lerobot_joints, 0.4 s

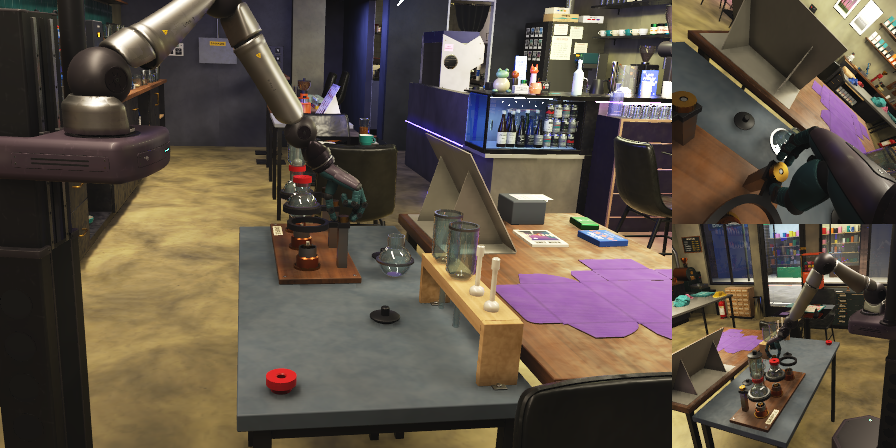R joints -56 60 -21 96 27 -5 8, 518 333 149, 0 -1 -100, 97 25 -1, 32, tips 15 23 124, 24 70 125, 6 71 125, -10 40 67, -21 39 60. Torso joints 824. Base. Camera 597 -1229 544, -6 96 -26, 100 7 3
{"j1.pos": -55.8, "j2.pos": 59.7, "j3.pos": -21.3, "j4.pos": 95.5, "j5.pos": 26.9, "j6.pos": -5.0, "j7.pos": 8.1, "grip.pos": 34, "thumb_x.pos": 15.5, "thumb_y.pos": 23.2, "thumb_z.pos": 124.2, "index_x.pos": 23.7, "index_y.pos": 70.5, "index_z.pos": 125.0, "middle_x.pos": 6.4, "middle_y.pos": 70.7, "middle_z.pos": 125.2, "ring_x.pos": -9.9, "ring_y.pos": 40.1, "ring_z.pos": 66.6, "little_x.pos": -21.5, "little_y.pos": 39.2, "little_z.pos": 59.9, "t1.pos": 823.8, "forward.pos": 0.0, "left.pos": 0.0, "turn_left.pos": 0.0}

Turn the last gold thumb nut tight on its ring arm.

{"j1.pos": -53.2, "j2.pos": 58.9, "j3.pos": -18.3, "j4.pos": 96.0, "j5.pos": 24.7, "j6.pos": -6.7, "j7.pos": 6.7, "grip.pos": 5, "thumb_x.pos": 15.4, "thumb_y.pos": 36.6, "thumb_z.pos": 121.8, "index_x.pos": 23.0, "index_y.pos": 61.9, "index_z.pos": 124.5, "middle_x.pos": 6.5, "middle_y.pos": 61.4, "middle_z.pos": 123.5, "ring_x.pos": -9.9, "ring_y.pos": 40.1, "ring_z.pos": 65.6, "little_x.pos": -21.5, "little_y.pos": 39.2, "little_z.pos": 58.9, "t1.pos": 823.9, "forward.pos": 0.0, "left.pos": 0.0, "turn_left.pos": 0.0}
